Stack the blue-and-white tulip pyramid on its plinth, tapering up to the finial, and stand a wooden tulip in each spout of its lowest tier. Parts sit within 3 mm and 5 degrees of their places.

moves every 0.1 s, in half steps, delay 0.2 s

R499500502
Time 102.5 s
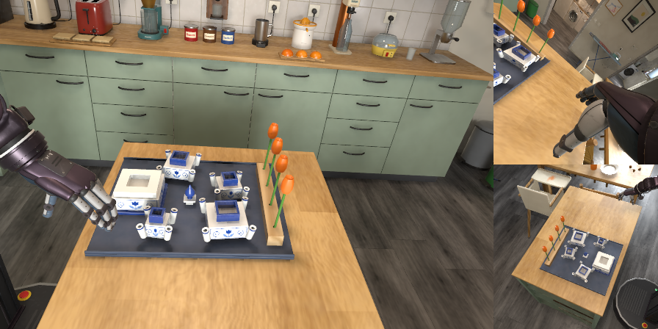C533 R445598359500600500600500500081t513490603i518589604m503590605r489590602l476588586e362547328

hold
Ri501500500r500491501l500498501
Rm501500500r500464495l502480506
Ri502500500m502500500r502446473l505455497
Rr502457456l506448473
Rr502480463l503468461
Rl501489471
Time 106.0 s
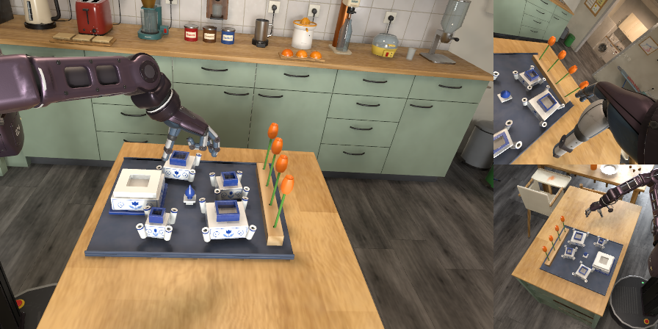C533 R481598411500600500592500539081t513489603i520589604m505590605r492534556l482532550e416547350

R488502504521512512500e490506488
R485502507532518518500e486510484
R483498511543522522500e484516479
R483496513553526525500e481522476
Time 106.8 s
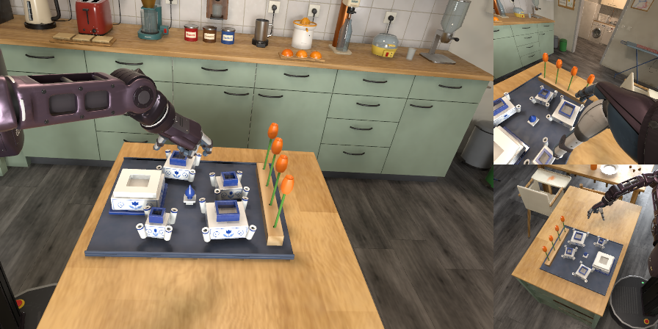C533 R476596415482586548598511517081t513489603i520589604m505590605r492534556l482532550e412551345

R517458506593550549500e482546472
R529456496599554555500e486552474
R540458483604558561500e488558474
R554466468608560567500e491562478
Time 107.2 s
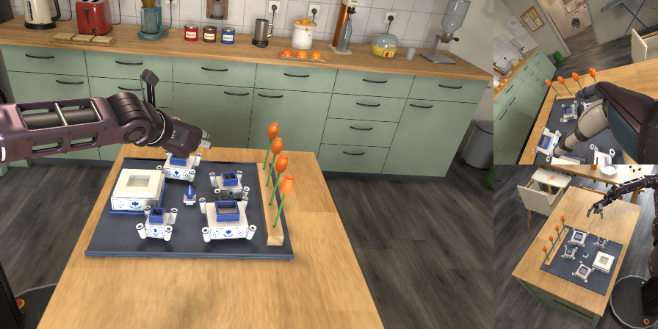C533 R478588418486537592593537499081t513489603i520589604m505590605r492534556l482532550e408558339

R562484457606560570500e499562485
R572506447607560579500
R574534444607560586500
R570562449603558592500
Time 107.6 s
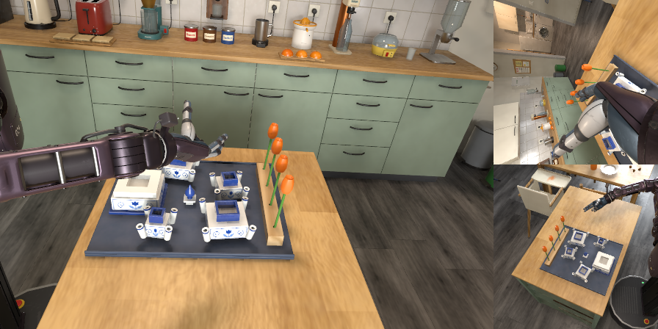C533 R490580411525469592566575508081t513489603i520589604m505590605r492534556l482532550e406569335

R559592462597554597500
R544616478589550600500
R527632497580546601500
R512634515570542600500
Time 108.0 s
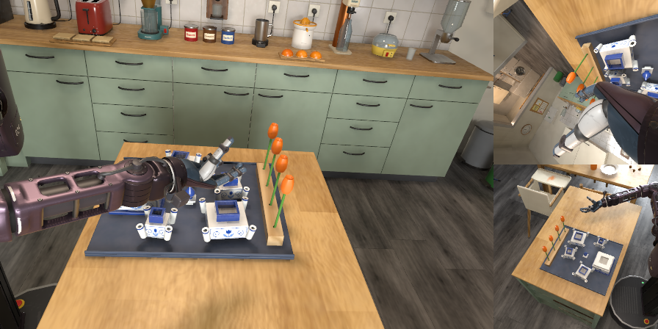C533 R505594400580456541521585549081t513489603i520589604m505590605r492534556l482532550e410580335

R500620530563536597500e541544523
R493598544555530590500e546522527
R484578556546526585500e550498531
R475560563537522579500e550488533
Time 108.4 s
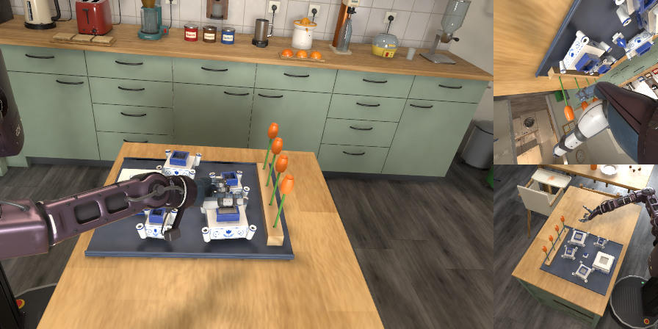C533 R509621401599509506490556582081t513489603i520589604m505590605r492534556l482532550e416591339

R475538563532516571500e549482535
R479516563529512561500e547482536
R485494558524510551500e541482534
R485484554520508545500e536476530
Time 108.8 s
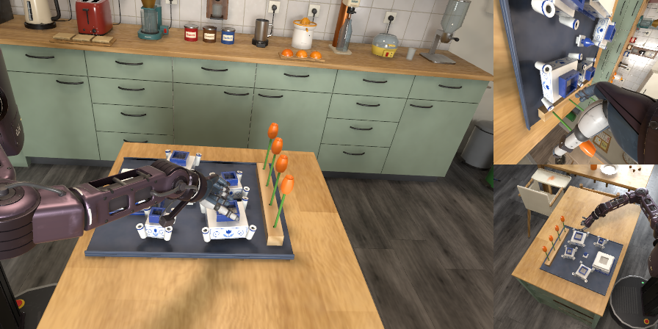C533 R504633413582557501481526595081t513489603i520589604m505590605r492534556l482532550e426589346

R486478546515506540500e530476528
R486476538512506532500
R487476531509504527500
R489478526508504520500
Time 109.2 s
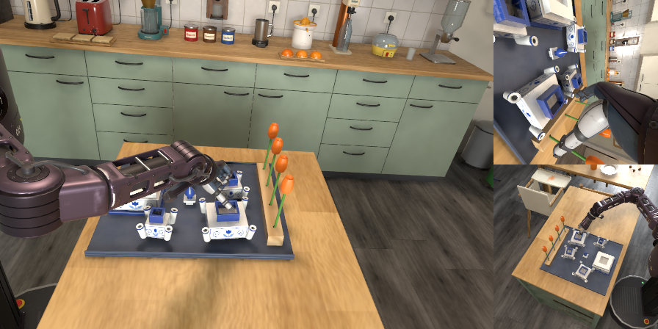C533 R501631423561579506481508598081t513489603i520589604m505590605r492534556l482532550e433585352

R491482520505502515500
R493488512503502510500
R495492507
R499496504501500503500
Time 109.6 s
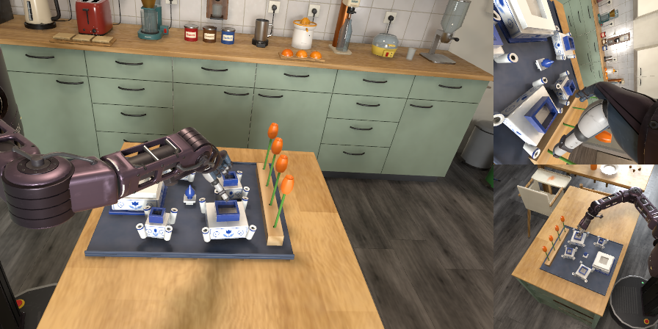C533 R499627427551586508483501599081t513489603i520589604m505590605r492534556l482532550e436583355

hold
R497500501
hold
R497500501499500502500t500504501i500495501m500495500
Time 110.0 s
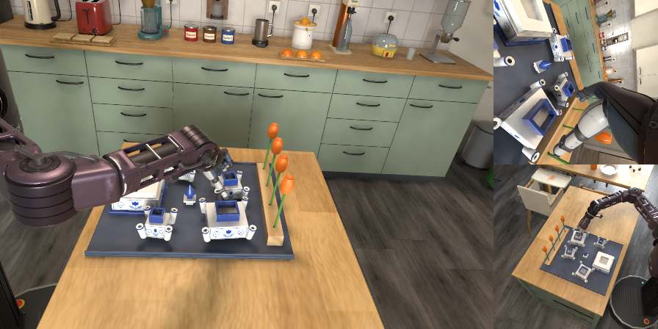C533 R499627428549587509483500599081t513489603i520589604m505590605r492534556l482532550e436583356

R503508503497500514500t500505501i500493501
R511518506494500528500t500504501m500495500
R516526508493500538500t500504501i500499500m500499500
R516526508493500542500t500512502i500496501m500495500r500500499l500501499
R516526508493500542500t500504501i500498500m500498500r500501500
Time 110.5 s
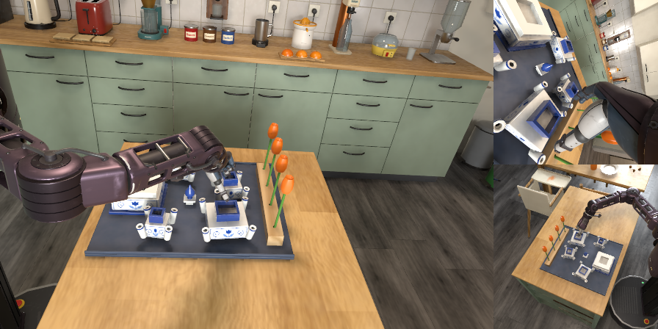C533 R500630428538592506483500599077t513494604i520582605m505584605r492534556l482532550e439583359

R515526505492500540500t500509501i500494501m500495500r500500498l500500498
R512534507494500534500t500496499i500502500m501500500r500500501l500500501
R509542505494500528500t500501500i500499500m500497500r500499500l500499500
R505534504496500518500t500494499i500503499m500501500r500500501l500500501
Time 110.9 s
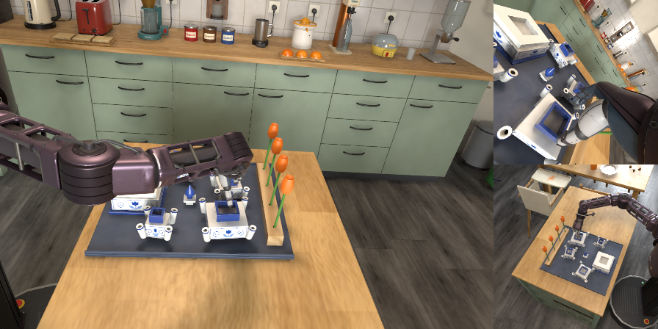C533 R502635429511599502483500599064t513502606i520578606m505581605r492534555l482533549e447586372

R501518503
Rm500502500
hold
hold
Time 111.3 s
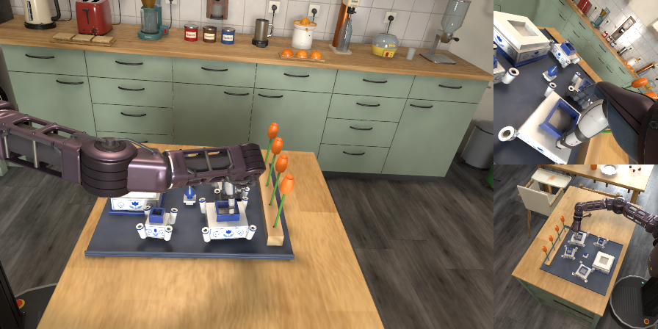C533 R503641430499600500483500598071t513498605i520581605m505581605r492534555l482533550e450589381

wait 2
R496498501
R495496502
R495496502
hold
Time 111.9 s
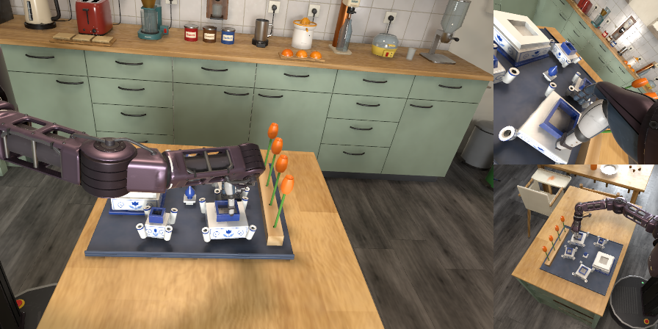C533 R503641430500600500483500598072t513497605i520581605m505582605r492534556l482533550e450589381

hold
R493516502
R491534501t500503500i500495500m500495500
R491542501e498514499
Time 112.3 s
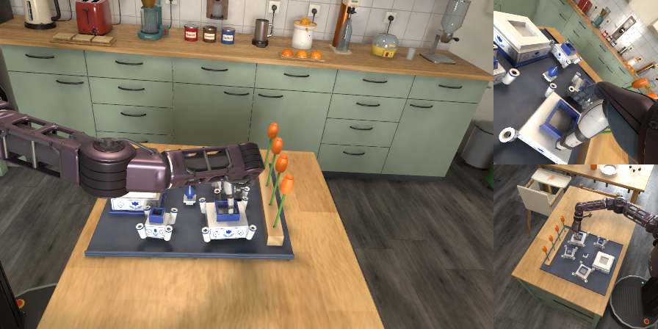C533 R503641430500600500483500598072t513497605i520581605m505582605r492534556l482533550e450589381

R495534502
R497520503t500503499
Rt500501500i500498500m500498500
Rt500508501i500495501m500495500r500500498l501500499
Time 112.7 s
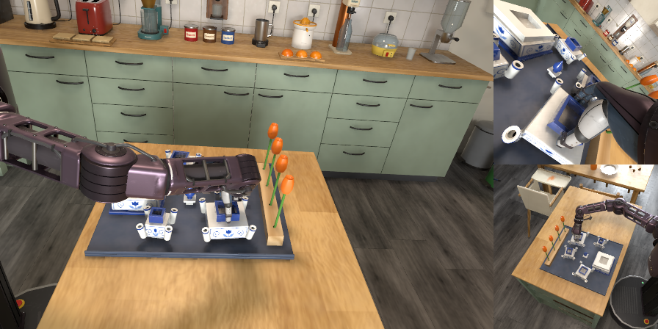C533 R502649430500600500483500598064t513500605i520577605m505577605r492534556l482533550e450592381

Rt500502500i500498500m500499500r500500499l501500500
Rt500509500i500496500m500496500r500500499l500500499
Rt501517499i500493500m500494499r500500498l500500498
Rt501522498i499490500m500490499
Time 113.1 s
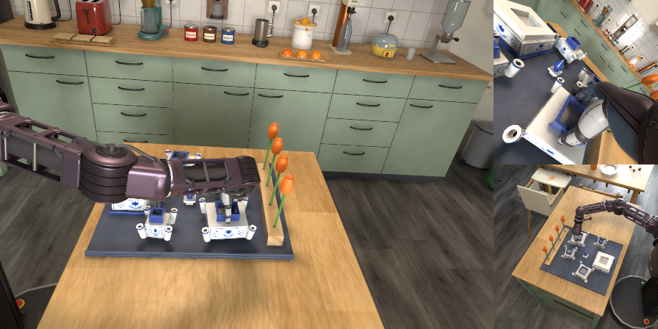C533 R502649430500600500483500598058t513503605i520573606m505574605r492534555l482533550e450592381

R497496503t501521498r500500498l501500498
R497492503t501523497i499488499m500489498r500500498l501501498
R497484501r500500498
R497468501r500500498l500500498
R496454501r500500498l500500498
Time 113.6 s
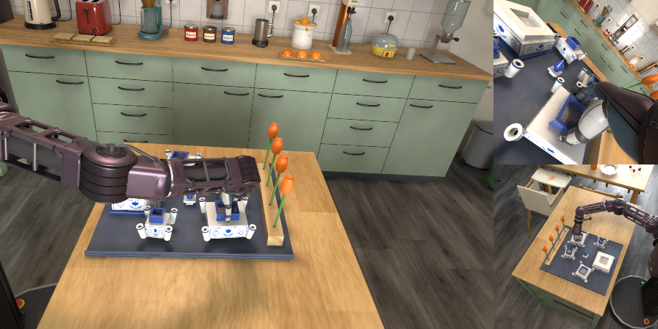C533 R502649430500600499483500598053t513507605i520572606m506572605r492534552l483533547e450592381

R496462501
R496474501r500501498l500500498
R497488501
hold
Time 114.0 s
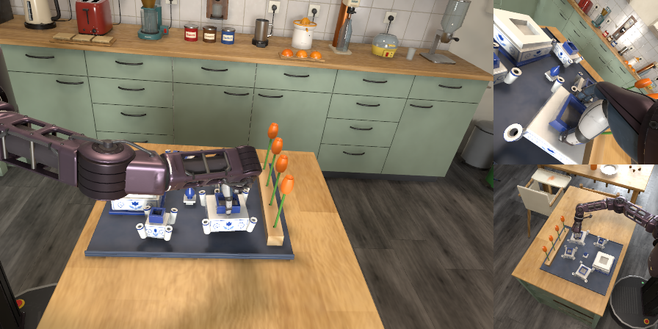C533 R502643430500600499483500598053t513506605i520572606m506572605r492534550l482534545e450589380

hold
Rm499489498r500501499l500501500
hold
R478484509500502500500
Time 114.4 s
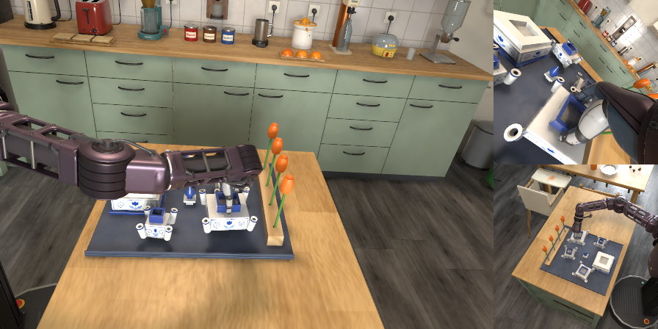C533 R502642430500600500483500599053t513506605i520572606m506572605r492534548l482533543e450589380

R444464525
R416446533501504498500r499501499l500501499
R402442537501504498500
R401448539500506500500e473466452
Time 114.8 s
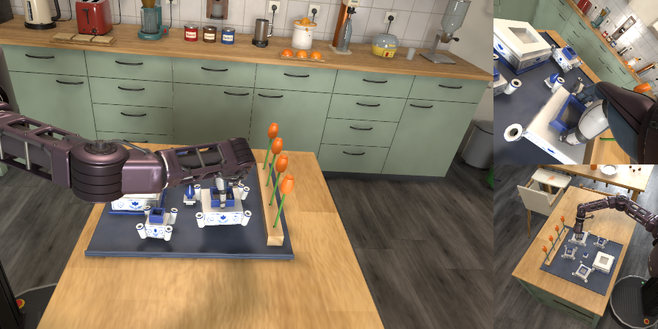C533 R496639433500600499484501599053t513506605i520572606m505572605r492535548l482534543e448587376

R403458539e479470465
R400468542502504501500e479474469
R395476543502506501500e485484477
R393484542e488486485
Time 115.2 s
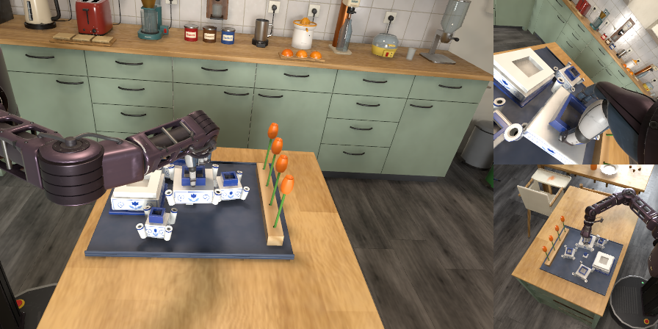C533 R477630440501600499487501599053t513506605i520572606m505572605r491536547l481535542e443581365

R393488544500506500500
R395494543
R397492544502504501500
R410500538502504501500
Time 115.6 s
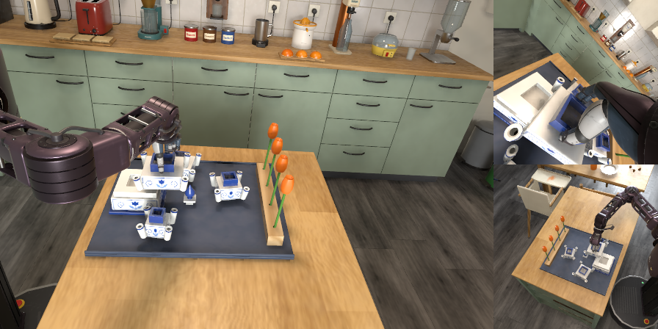C533 R457627448502600500491501600053t513507605i520572606m505572605r491536547l481535542e441578362

R433514527
R460518517
R480514508
hold
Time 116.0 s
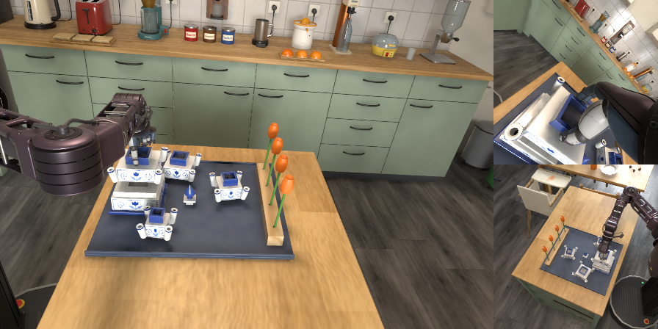C533 R441629454502600500493500600053t513507605i520572606m505572605r491536547l481535542e442576365

R497500501
hold
hold
hold
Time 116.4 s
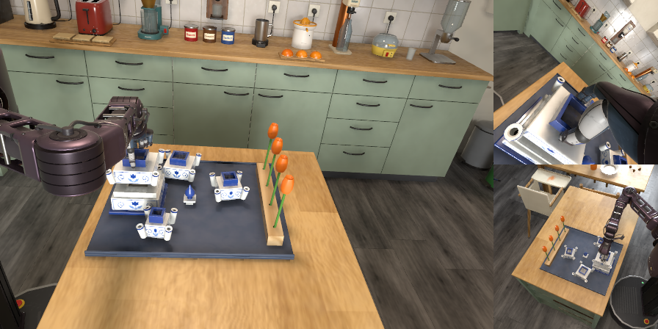C533 R440630454501600500493500600053t513507605i520572606m505572605r491536547l481535542e443577366

R498498499
R499502497
R498508499
R497514501
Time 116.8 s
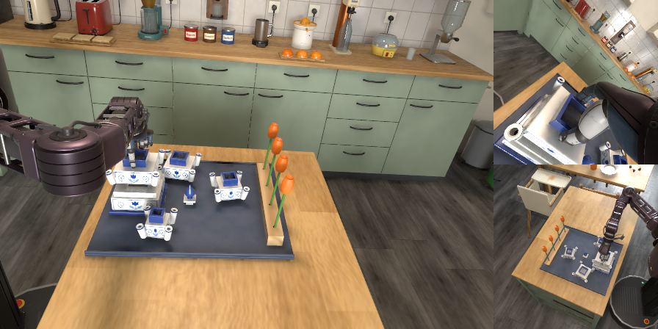C533 R440631454501600500493500600053t513507605i520572606m505572605r491536547l481535542e443577366

R497520501499500502500
R499520502
R497514501500500500500
R497506501
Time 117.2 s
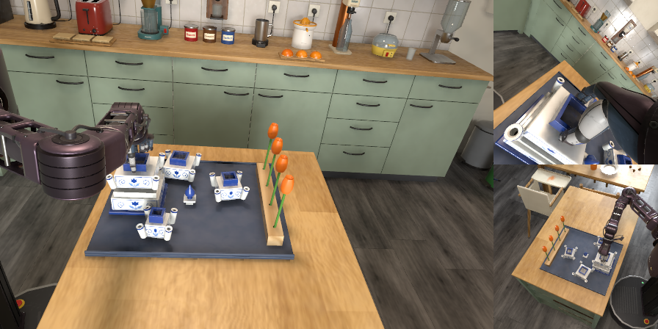C533 R440634454500600500493500600053t513507605i520572606m505572605r491536547l481535542e443579366

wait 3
R497498501t500511499i500494499m500494499
Rt499500500i500499500m500499500
R497496501t500498500i500502500m500502500
Rt500496500i500504500m500504500
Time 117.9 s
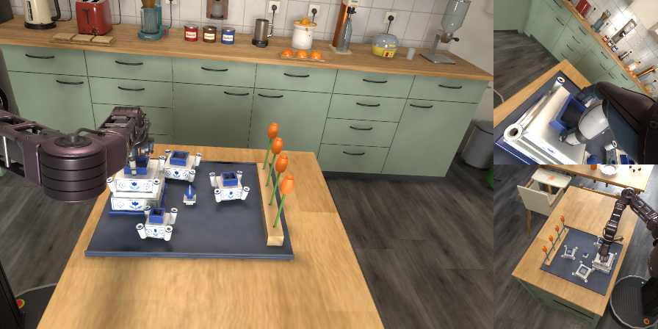C533 R440636454501600500493500600054t513506605i520572605m505572605r491536547l481535542e443580366

Rt500495500i500507500m500508500r500500501l500500501
Rt500495500m500506500r501497503l501498503
Rt500497500r500498505l500499503
Rr500499503l501498505
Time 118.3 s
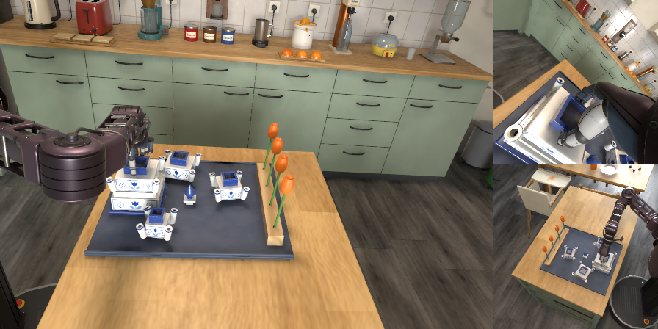C533 R440636454501600500493500600065t512501605i520578605m505578605r491536547l481535543e443580366

Rr500500502l500500503
R497502501r500501503
Rl500500501
Rr500500503l500500501
